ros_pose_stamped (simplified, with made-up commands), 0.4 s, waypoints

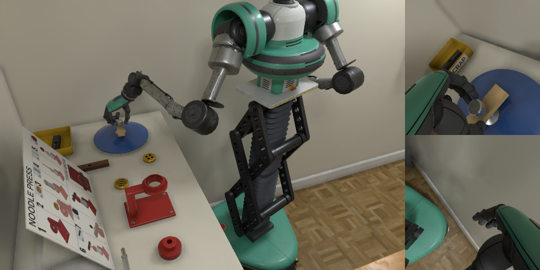R 134 -198 820, -42 -1 -91, 91 3 -42, 96, tips 15 -12 123, 21 106 124, 4 106 125, -13 107 122, -28 104 102. L 339 519 967, 0 -1 -100, -62 -79 1, 36, tips 15 -21 124, 23 -73 125, 7 -72 125, -10 -40 66, -22 -39 60. Base. Camera -757 959 1711, 63 -51 -58, -62 -79 1
right_pose: {position: {x: 0.1339, y: -0.1984, z: 0.8204}, orientation: {x: -0.678, y: -0.703, z: 0.155, w: 0.150}}
right_gripper: {position: 0.0960}
right_thumb: {thumb_x: 0.0149, thumb_y: -0.0120, thumb_z: 0.1231}
right_index: {index_x: 0.0211, index_y: 0.1057, index_z: 0.1242}
right_middle: {middle_x: 0.0039, middle_y: 0.1063, middle_z: 0.1253}
right_ring: {ring_x: -0.0125, ring_y: 0.1067, ring_z: 0.1216}
right_little: {little_x: -0.0282, little_y: 0.1044, little_z: 0.1022}
left_pose: {position: {x: 0.3394, y: 0.5191, z: 0.9672}, orientation: {x: 0.946, y: -0.325, z: 0.004, w: 0.006}}
left_gripper: {position: 0.0361}
left_thumb: {thumb_x: 0.0147, thumb_y: -0.0211, thumb_z: 0.1240}
left_index: {index_x: 0.0234, index_y: -0.0725, index_z: 0.1253}
left_middle: {middle_x: 0.0066, middle_y: -0.0718, middle_z: 0.1253}
left_ring: {ring_x: -0.0103, ring_y: -0.0404, ring_z: 0.0660}
left_little: {little_x: -0.0218, little_y: -0.0388, little_z: 0.0598}
base: {forward: 0.0000, left: 0.0000, turn_left: 0.000}

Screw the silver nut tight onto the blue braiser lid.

right_pose: {position: {x: 0.1343, y: -0.1984, z: 0.8203}, orientation: {x: -0.678, y: -0.703, z: 0.155, w: 0.150}}
left_pose: {position: {x: 0.3420, y: 0.5178, z: 0.9679}, orientation: {x: 0.994, y: -0.105, z: 0.001, w: 0.005}}
left_gripper: {position: 0.0359}
left_thumb: {thumb_x: 0.0146, thumb_y: -0.0212, thumb_z: 0.1239}
left_index: {index_x: 0.0233, index_y: -0.0723, index_z: 0.1253}
left_middle: {middle_x: 0.0066, middle_y: -0.0717, middle_z: 0.1252}
left_ring: {ring_x: -0.0103, ring_y: -0.0405, ring_z: 0.0660}
left_little: {little_x: -0.0215, little_y: -0.0387, little_z: 0.0598}
base: {forward: 0.0001, left: -0.0001, turn_left: 0.000}
